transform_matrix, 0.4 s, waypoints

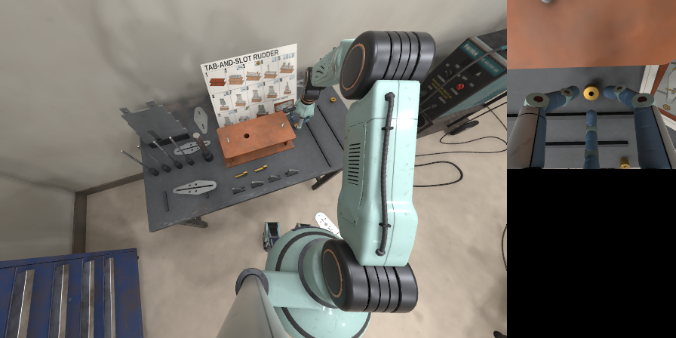R 564 18 805, 0 0 -100, 98 -17 0, 42, tips 0 -29 147, 25 15 146, -25 15 147. Base. Camera 29 213 1499, 37 2 -93, 5 -100 0
matrix: 0.174 0.985 -0.002 0.564 0.985 -0.174 0.005 0.018 0.004 -0.003 -1.000 0.805; gripper: 0.042; thumb: 0.000 -0.029 0.147; index: 0.025 0.015 0.146; middle: -0.025 0.015 0.147
base: 0.000 0.000 0.000

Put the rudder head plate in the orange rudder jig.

matrix: 0.174 0.985 -0.002 0.563 0.985 -0.174 0.005 0.020 0.004 -0.003 -1.000 0.777; gripper: 0.043; thumb: 0.000 -0.030 0.147; index: 0.026 0.015 0.147
